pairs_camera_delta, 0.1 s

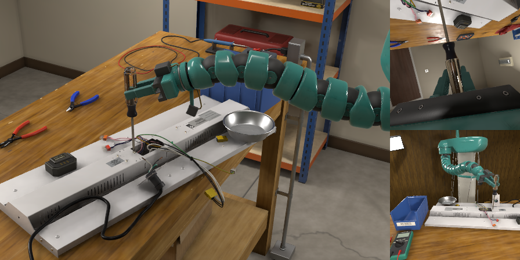R -154 -93 1349, -94 23 25, -11 48 -87, 25. Camera 808, 3 -87 -49

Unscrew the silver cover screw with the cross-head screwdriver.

position x=+1 y=+5 z=+3 rotation rx=+0.8 ry=-3.7 rz=-2.4 grip=-25
